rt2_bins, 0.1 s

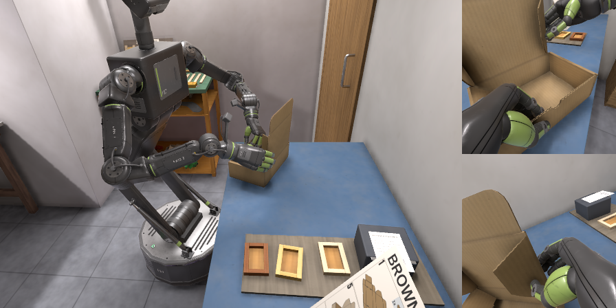R 546 -121 135, 22 80 -56, 97 -25 1, 20, tips 13 35 121, 21 68 124, 4 72 124, -12 71 122, -27 73 109. L 421 32 45, -20 -47 -86, -89 45 -3, 0, tips 21 -41 123, 22 -54 126, 4 -48 123, -12 -44 119, -26 -49 109. Base. Camera 801 -939 694, -36 76 -54, 92 39 -6

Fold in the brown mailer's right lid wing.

0 130 133 128 128 128 131 255 128 124 130 128 130 129 128 129 128 128 128 128 128 128 128 128 128 128 128 128 128 255 128 128 128 128 128 128 128 128 128 128 128 128 128 128 128 128 128 128
